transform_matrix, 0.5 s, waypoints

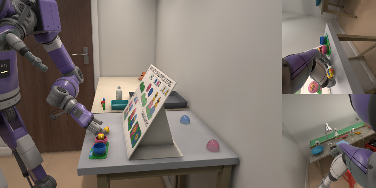R 427 -242 329, 74 -9 -67, -13 -99 0, 96, tips 15 -12 123, 21 106 124, 4 106 125, -13 107 122. L 383 131 19, 47 60 -65, -78 62 0, 44, tips 15 -17 124, 24 -76 125, 6 -76 125, -10 -40 66. Base. Camera 837 -568 408, -35 90 -27, 93 37 1
right matrix: 0.665 -0.132 0.735 0.427 -0.091 -0.991 -0.095 -0.242 0.741 -0.004 -0.671 0.329; gripper: 0.096; thumb: 0.015 -0.012 0.123; index: 0.021 0.106 0.124; middle: 0.004 0.106 0.125; ring: -0.013 0.107 0.122
left matrix: -0.405 -0.784 0.471 0.383 -0.507 0.621 0.598 0.131 -0.761 0.003 -0.648 0.019; gripper: 0.044; thumb: 0.015 -0.017 0.124; index: 0.024 -0.076 0.125; middle: 0.006 -0.076 0.125; ring: -0.010 -0.040 0.066
base: 0.000 0.000 0.000

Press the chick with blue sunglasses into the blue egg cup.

left matrix: -0.410 -0.777 0.477 0.383 -0.502 0.629 0.593 0.131 -0.761 0.004 -0.648 0.019; gripper: 0.013; thumb: 0.015 -0.031 0.124; index: 0.024 -0.062 0.126; middle: 0.006 -0.061 0.125
